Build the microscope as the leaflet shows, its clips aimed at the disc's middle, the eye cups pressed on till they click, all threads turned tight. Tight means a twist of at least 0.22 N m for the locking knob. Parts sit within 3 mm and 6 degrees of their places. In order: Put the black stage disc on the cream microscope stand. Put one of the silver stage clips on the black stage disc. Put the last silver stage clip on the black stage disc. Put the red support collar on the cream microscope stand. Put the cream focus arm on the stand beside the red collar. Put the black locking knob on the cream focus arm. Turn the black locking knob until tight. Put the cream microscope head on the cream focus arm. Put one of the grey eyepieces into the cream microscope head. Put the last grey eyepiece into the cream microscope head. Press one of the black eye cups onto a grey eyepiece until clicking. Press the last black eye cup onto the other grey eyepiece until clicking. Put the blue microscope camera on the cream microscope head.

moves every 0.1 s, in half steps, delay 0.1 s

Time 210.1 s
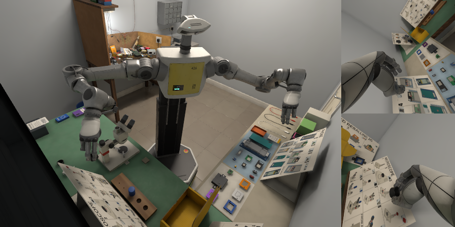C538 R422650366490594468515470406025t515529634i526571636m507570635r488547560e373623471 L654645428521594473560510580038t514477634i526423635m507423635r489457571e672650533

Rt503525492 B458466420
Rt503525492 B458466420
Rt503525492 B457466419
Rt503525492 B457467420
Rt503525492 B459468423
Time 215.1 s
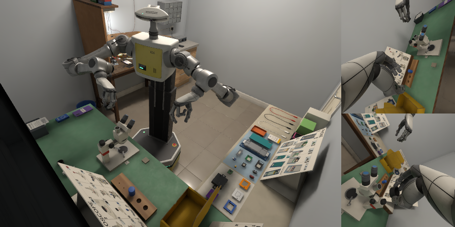C538 R426653448484585449583484447024t515530634i527570635m507570635r488547560e344642531 L518645418499594465597510523038t514477634i526423635m507423635r489457571e596650486

R618530533461478549500t505529489i496484494m499486494
R613534538460482555500t505529489
R605534539460486555500t505533488i497482494m499485494
R595534538463490552500t505534487i497481494m499484493
R571534526471494543500t505534487
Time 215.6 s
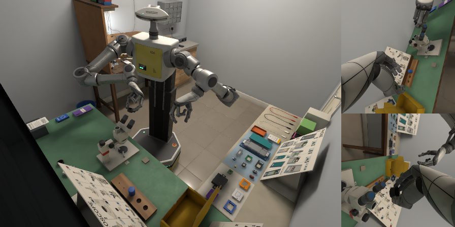C538 R455661455461546421592512462023t515530634i527571636m506568635r488547560e368649513 L518645418499594465597510523038t514477634i526423635m507423635r489457571e596650486

R537540506479496530500t505533487i496480493m500487494
R507542489490498517500t505532487i496479492
R488536481497498508500t504530489i497479493m501488495
R484526484t504527490i497481493m501489495
R489512491t503524492i497483494m500491496
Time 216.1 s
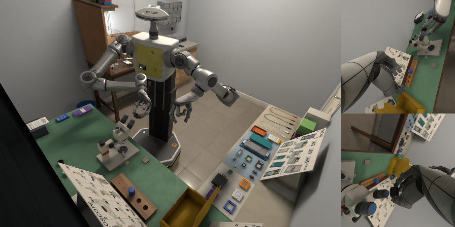C538 R458670452456531416589523462023t515531634i527572636m506568635r488547560e373652511 L517645418499594465597510522038t514477634i526423635m507423635r489457571e596650486

R496504498t503522493i496484495e494498501
Rt503522493e498496498
hold
hold
hold
hold
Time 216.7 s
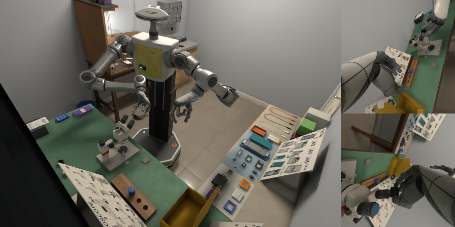C538 R458671452456531416590523462023t515531634i526572636m506568635r488547560e372652512 L518645418499594465597510523038t514477634i526423635m507423635r489457571e596650486

R498498504t503522493i497483495
R496496504t503522493
Rt503522493
R498498504t503522493
Rt503522493
Rt503522493
R498498502498500500500t502522493m501492496
R496498504492496499500t502522493
